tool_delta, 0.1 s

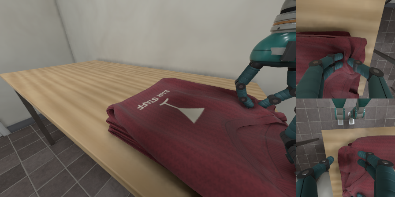R 189 106 40, -6 100 4, -84 -7 54, 58, tips 0 -38 146, 12 37 147, -12 37 147. L 268 132 225, 2 100 -3, 84 -3 -53, 10, tips 0 13 143, 12 -14 145, -12 -14 145. Base. Head 32 29. Camera 220, 0 48 88, 100 0 0

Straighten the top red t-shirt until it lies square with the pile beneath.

R500500500500500500501t500500500i500500500m500499500 L500498498502500500491t500478488i500519492m500519492 B500500500 E500500
